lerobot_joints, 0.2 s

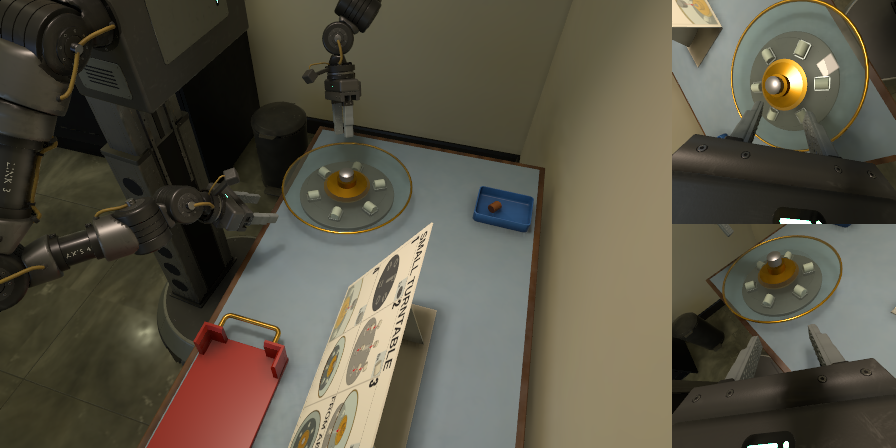R joints -8 47 -43 133 -23 -32 -148, 291 -113 891, 38 71 -59, 88 -47 0, 66. L joints 83 44 -123 136 -31 -38 -158, 369 156 932, 24 -44 -87, -66 59 -47, 56. Torso joints 835. Base. Camera 756 -706 1665, -29 59 -75, 91 41 -3
{"right_j1.pos": -7.6, "right_j2.pos": 47.1, "right_j3.pos": -42.7, "right_j4.pos": 133.1, "right_j5.pos": -23.3, "right_j6.pos": -31.6, "right_j7.pos": -148.4, "right_grip.pos": 60, "left_j1.pos": 82.9, "left_j2.pos": 44.1, "left_j3.pos": -122.6, "left_j4.pos": 135.5, "left_j5.pos": -30.6, "left_j6.pos": -37.6, "left_j7.pos": -157.7, "left_grip.pos": 51, "t1.pos": 834.9, "forward.pos": 0.0, "left.pos": 0.0, "turn_left.pos": 0.0}

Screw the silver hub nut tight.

{"done": true}
